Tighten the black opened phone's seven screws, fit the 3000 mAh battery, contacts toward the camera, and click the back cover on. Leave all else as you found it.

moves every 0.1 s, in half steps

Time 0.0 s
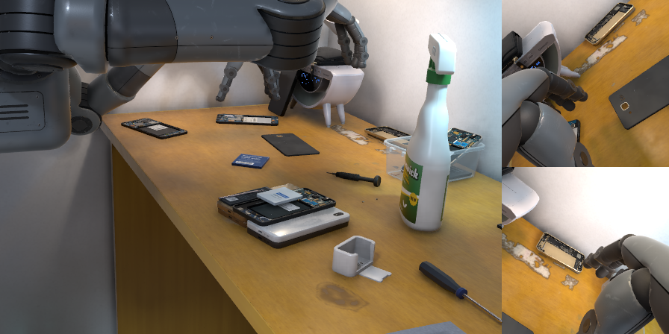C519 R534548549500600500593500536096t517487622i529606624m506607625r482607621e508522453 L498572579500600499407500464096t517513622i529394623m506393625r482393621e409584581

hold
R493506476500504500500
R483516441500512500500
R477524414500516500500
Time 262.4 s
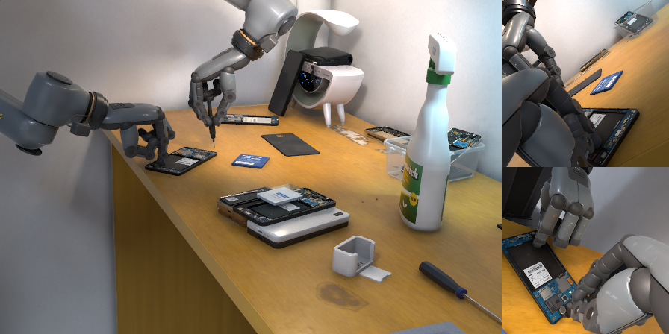C519 R482576539500600500400500504000t519539622i524554624m506555624r486543556e461494476 L461590522542588522422547458000t523456581i523462619m506456575r487460567e341535530

Ri499492496m500491496
hold
hold
hold
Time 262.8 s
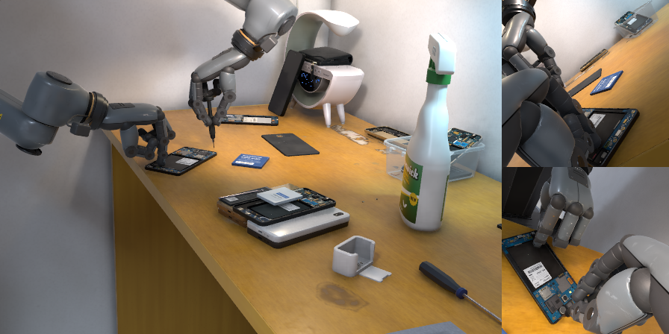C519 R482576539500600500400500504000t519539622i524554624m506555624r486543556e461494476 L461590522542588522422547458000t523456581i523462619m506456575r487460567e341535530

hold
hold
hold
R503506497
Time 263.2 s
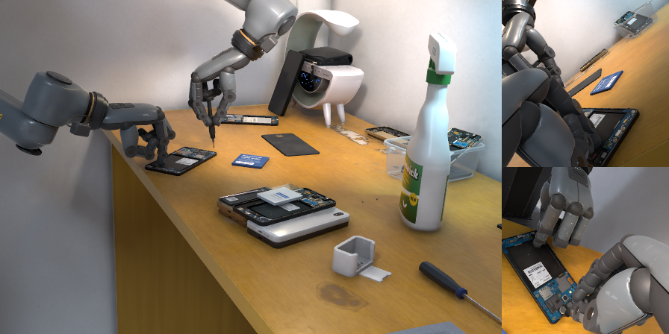C519 R482576539500600500400500504000t519539622i524554624m506555624r486543556e461494476 L461590522542588522422547458000t523456581i523462619m506456575r487460567e341535530

R503508495
R503506495
R502504499
R500504502
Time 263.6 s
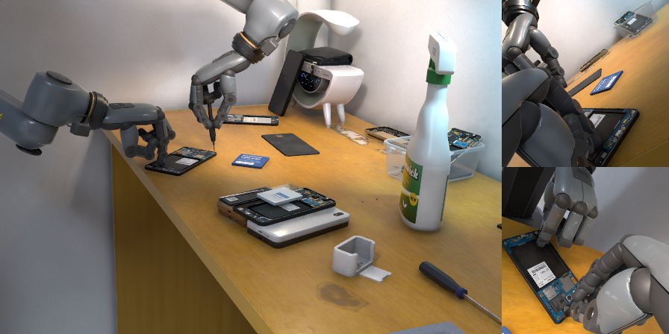C519 R482577538500600500400500504000t519539622i524554624m506555624r486543556e461495475 L461590521542588522422547458000t523456581i523462619m506456575r487460567e341535530

R499506504
R500508502
R500508502
hold
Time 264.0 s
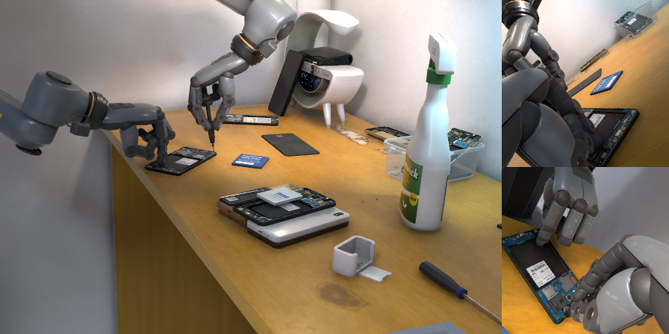C519 R482578539500600500400500504000t519539622i524554624m506555624r486543556e461495476 L461590521542588522422547458000t523456581i523462619m506456575r487460567e341535530

Rt501518493i499491497m500489494
Rt501516494i499492497m500489495
Rt501515494m500490495
hold
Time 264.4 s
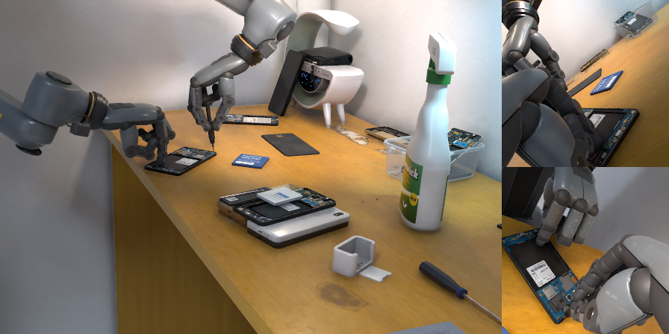C519 R482578539500600500400500504000t519539622i524554624m506555625r486543556e461495476 L461590521542588522422547458000t523456581i523462619m506456575r487460567e341535530

Rt501517493i499491496m500489494
Rt500515494i499492497m500490495
Rt501517493i499491496m500489494
Rt501516494i499492497m500489495
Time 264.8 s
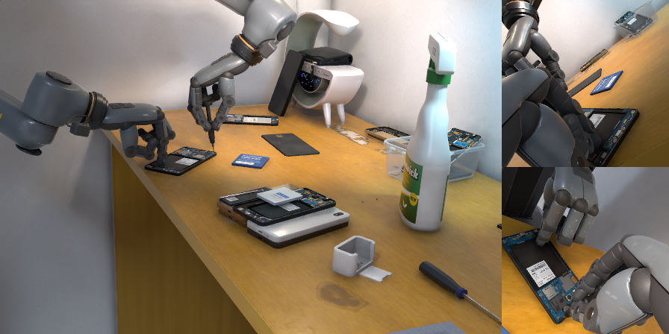C519 R482578539500600500400500504000t519539622i524554624m506555624r486543556e461495476 L461590521542588522422547458000t523456581i523462619m506456575r487460567e341535530

Rt501519492i499490496m500488494
Rt500515494i499492497m500490495
Rt501517493i499491496m500489494
hold
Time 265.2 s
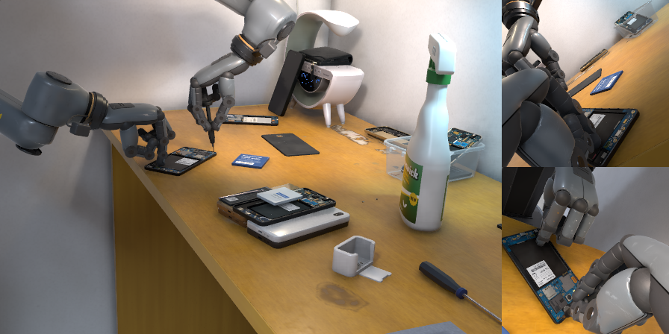C519 R482578539500600500400500504000t519539622i524554624m506555624r486543556e461495476 L461590521542588522422547458000t523456581i523462619m506456575r487460567e341535530

R502498500t501520492i499489496m500488494
R502494500t501517493i499491497m500489494
Rt500515494i499492497m500490495 Li500503499
hold
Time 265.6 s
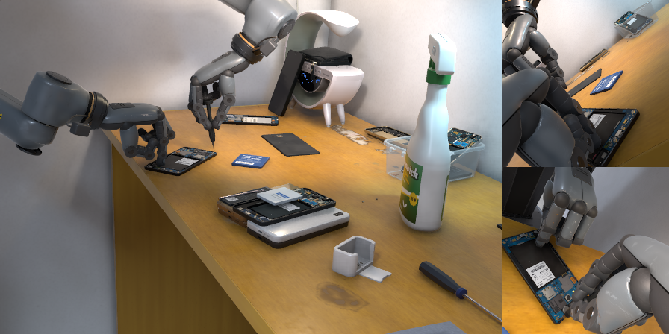C519 R482577538500600500400500504000t519539622i524554624m506555624r486543556e461495476 L461590521542588522422547458000t523456581i523462619m506456575r487460567e341536530

R500502502
R500506502 Li500502498
R502508500 Li500502498
R502506500 Li500502499
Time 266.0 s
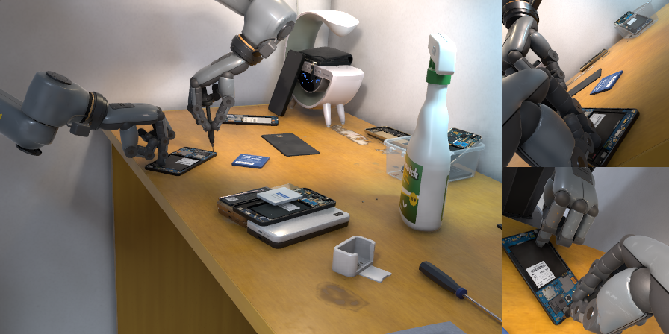C519 R482578539500600500400500504000t519539622i524554624m506555624r486543556e461495476 L461590522542588522422547458000t523456581i523461619m506456575r487460567e341536530

hold
Li500502499
hold
hold
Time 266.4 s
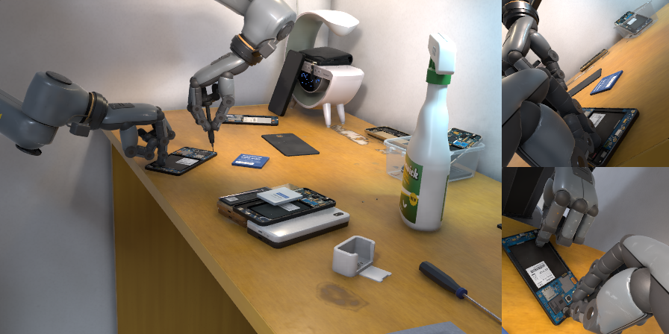C519 R482578539500600500400500504000t519539622i524554624m506555624r486543556e461495476 L461590521542588522422547458000t523456581i523461619m506456575r487460567e341535530

hold
hold
Li500503499
hold
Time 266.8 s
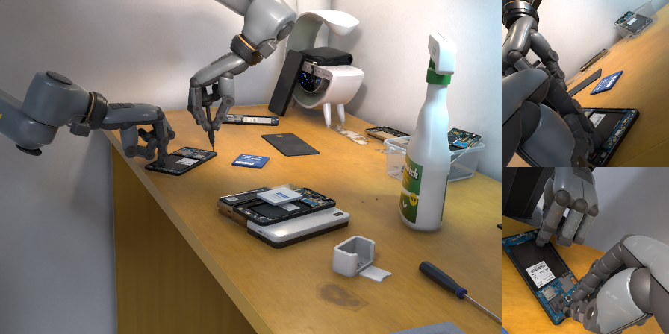C519 R482578539500600500400500504000t519539622i524554624m506555624r486543556e461495476 L461590521542588522422547458000t523456581i523461619m506456575r487460567e341535530

hold
hold
hold
Li500503498
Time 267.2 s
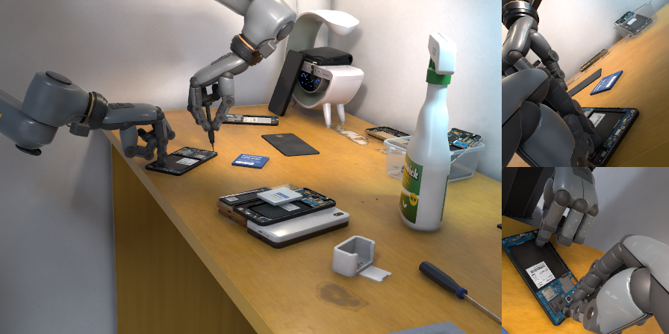C519 R482578539500600500400500504000t519539622i524554624m506555624r486543556e461495476 L461590521542588522422547458000t523456581i523461620m506456575r487460567e341536530

Li500502499
hold
R502498500e504492499
R502494500
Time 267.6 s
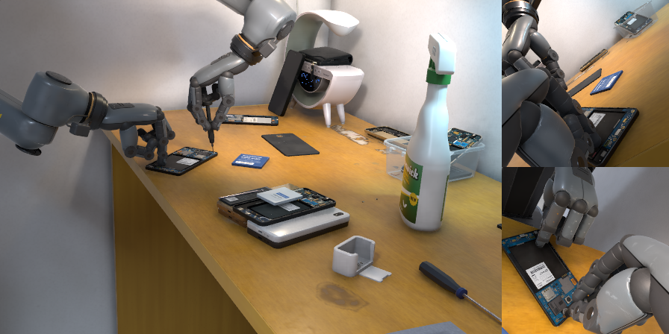C519 R482577539500600500400500504000t519539622i524554624m506555624r486543556e461495476 L461590521542588522422547458000t523456581i523461620m506456575r487460567e341535530

Li500502499
hold
R502504500 Li500501499
R502508500
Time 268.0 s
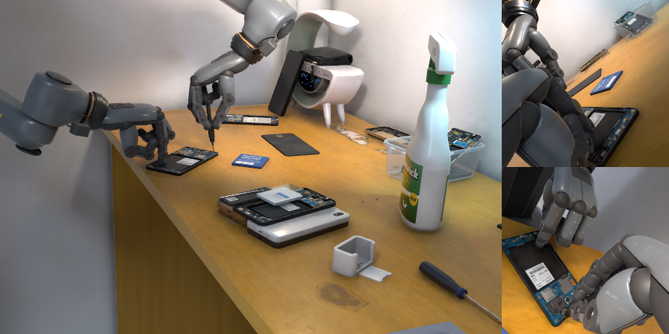C519 R482577538500600500400500504000t519539622i524554624m506555624r486543556e461494476 L461590521542588522422547458000t523456581i523460620m506456575r487460567e341535530

hold
R500506500
Li500502499
R502502500t501516494m500489495 Li500503499
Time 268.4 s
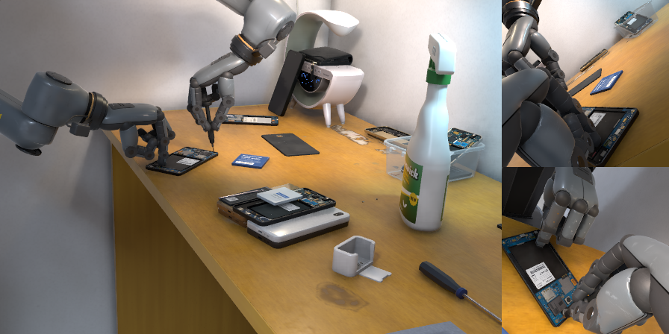C519 R481578538500600500400500504000t519539622i524554624m506555624r486543556e461495476 L461590521542588522422547458000t524456581i523460620m506456575r487460567e341535530

hold
Rt501515495m500490495
Rt501515494 Li500503498
hold
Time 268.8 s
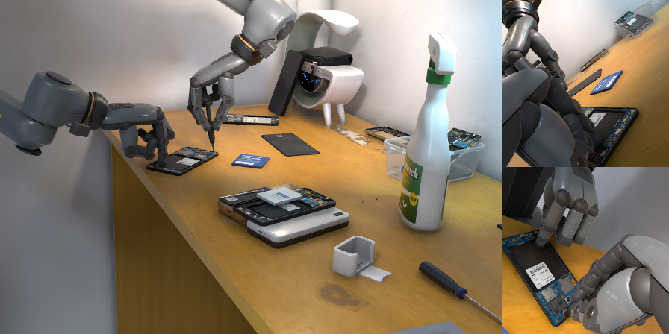C519 R482578539500600500400500504000t519539623i524554624m506555625r486543556e461495476 L461590521542588522422547458000t523456581i523460620m506456575r487460567e341535530

hold
hold
hold
Rt501517493i499491497m500488494 Li500504498
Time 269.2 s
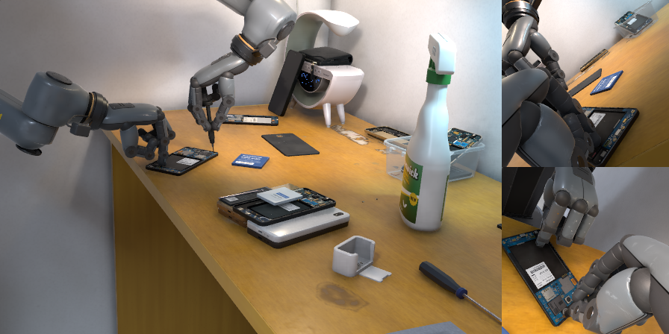C519 R482578539500600500400500504000t519539623i524554624m506555625r486543556e461495476 L461590522542588522422547458000t524456581i523460620m506456575r487460567e341535530

Rt500515494i499492497m500490494
hold
R502498500t501516493m500489494 Li500504498
R502494500t500515494m500490495
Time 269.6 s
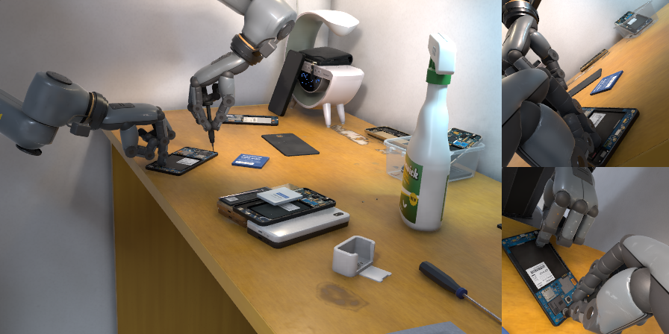C519 R482578538500600500400500504000t519539622i524554624m506555624r486543556e461494476 L461590522542588522422547458000t524456581i523461620m506456575r487460567e341535530

Li500504498
R502500500 Li500504498
R502504500
R502506500
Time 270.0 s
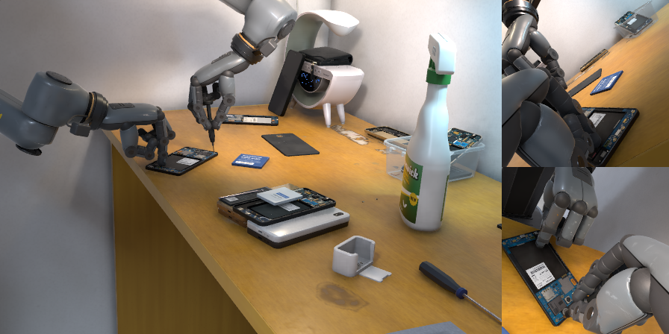C519 R482578538500600500400500504000t519539622i524554624m506555624r486543556e461494476 L461590522542588522422547458000t523456581i523461620m506456575r487460567e341535530

R502506500
R502506500
hold
hold
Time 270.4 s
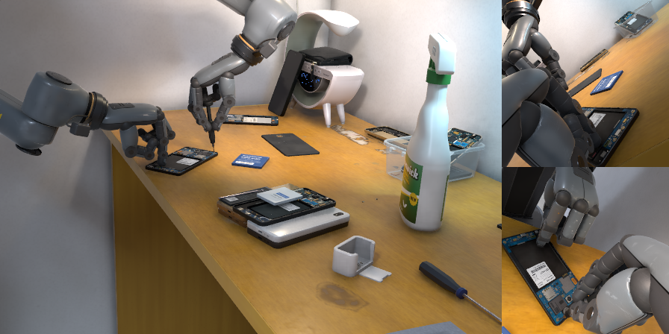C519 R482578538500600500400500504000t519539622i524554624m506555624r486543556e461495476 L461590521542588522422547458000t523456581i523461620m506456575r487460567e341535530

Rt501517493m500489494
Rt501516494
Rt501518493i499491496m500488494
Rt501521491i499489495m500487493
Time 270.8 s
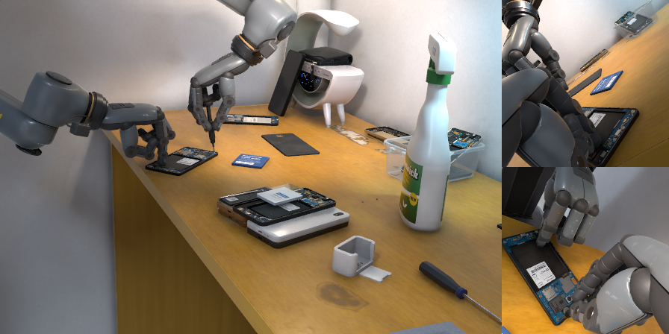C519 R482578538500600500400500504000t519539622i524554624m506555624r486543556e461495476 L461590521542588522422547458000t523456581i523461620m506456575r487460567e341535530

Rt502522490m500486493
hold
Rt501519492i499490496m500488493
Rt500515494i499492497m500490494
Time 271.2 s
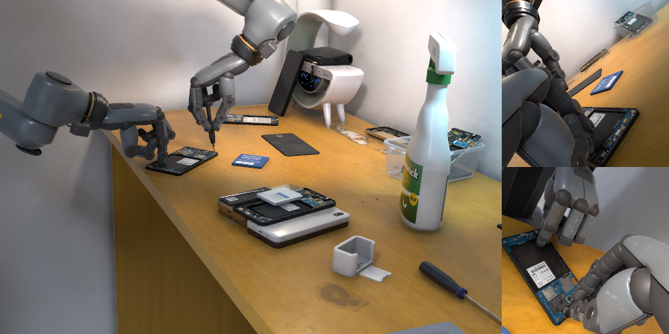C519 R482578538500600500400500504000t519539622i524554624m506555624r486543556e461495476 L461590521542588522422547458000t523456581i523461620m506456575r487460567e341535530

R501502502500506500500t501518492i499490496m500488493
R501504502500532500500t501521491i499489495m500487493
R503506503500564502500t501518493i499490496m500488494
R506506499500590502500t501520491i499489495m500487493e528516390
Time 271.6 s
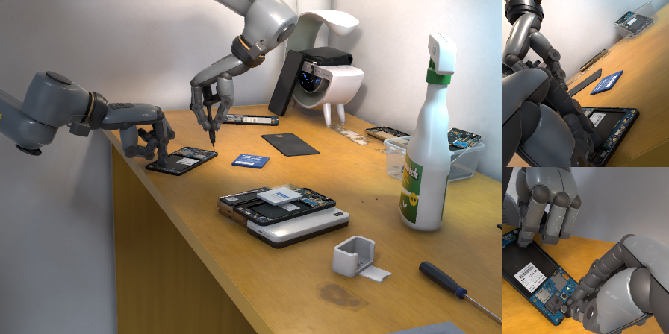C519 R482578539500600500406500535000t519539622i524554624m506555624r486543556e464496468 L461590522542588522422547458000t523456581i523461620m506456575r487460567e341535530

R508506500502606500500t501522490m500486492
R508506500502610500500
R506506499501602502500e509498401 Li500503498
R502506500501566502500
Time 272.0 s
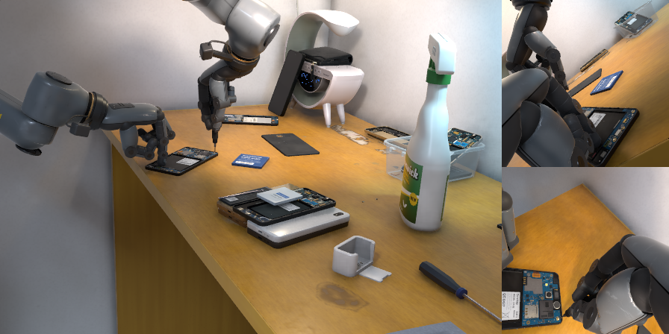C519 R483578539500600499449501586000t519540622i524554624m506555624r486543556e468497444 L461590521542588522422547458000t523456581i523461620m506456575r487460567e341535530

hold
hold
Li500504498
R502504499500500500500
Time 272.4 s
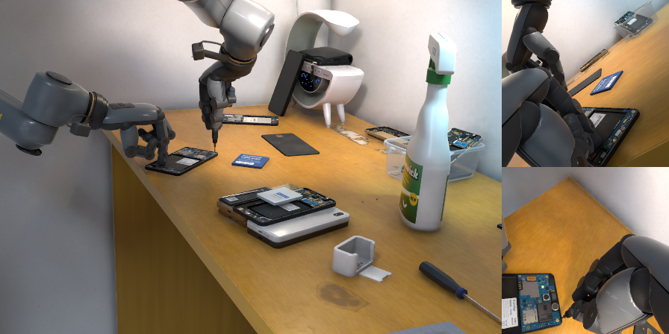C519 R483578539500600500459500591000t519540622i524554624m506555624r486543556e468497442 L461590521542588522422547458000t523456581i523461619m506456575r487460567e341535530

hold
hold
hold
hold
